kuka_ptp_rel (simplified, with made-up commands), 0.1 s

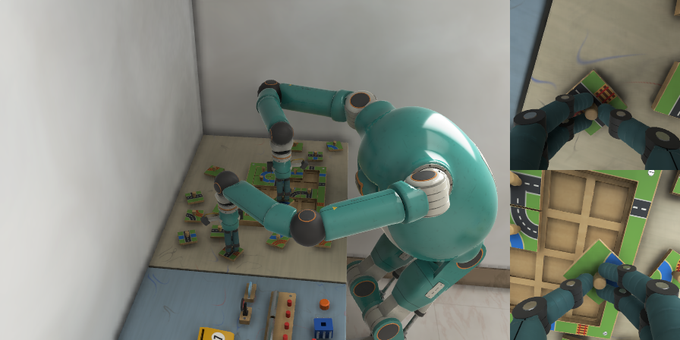R joints 101 66 -63 131 92 -93 4, 385 -135 82, -1 0 -100, 10 99 0, 2, tips 0 -9 146, 12 12 147, -12 8 147. L joints 109 31 -71 70 -98 90 -28, 581 3 25, 0 0 -100, 0 -100 0, 4, tips 0 11 145, 12 -10 147, -12 -10 146. Torso joints 356. Base. Camera 755 1311 1199, -16 -81 -56, -98 21 -2

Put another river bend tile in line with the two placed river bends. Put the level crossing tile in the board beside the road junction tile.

R: PTP_REL {A1 -2.14, A2 4.74, A3 1.20, A4 -0.92, A5 0.51, A6 1.18, A7 -12.30}
R: GRIP(0.0)
L: GRIP(1.3)
